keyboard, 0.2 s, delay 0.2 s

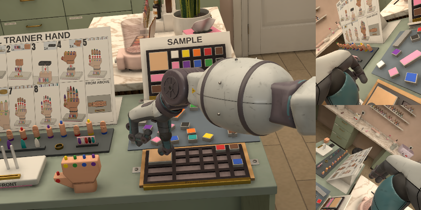R 41 161 1407, 0 100 0, -100 0 -2, 119, tips 21 -14 152, 30 130 154, 6 130 155. L -81 624 1000, -8 99 6, 82 10 -57, 31, tips 23 -23 141, 24 -94 143, 8 -54 89. Camera 628, -4 45 89, 100 10 0

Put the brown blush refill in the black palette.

L> d4 s1 e8 z4 index 0 -1 -1 middle 0 0 1
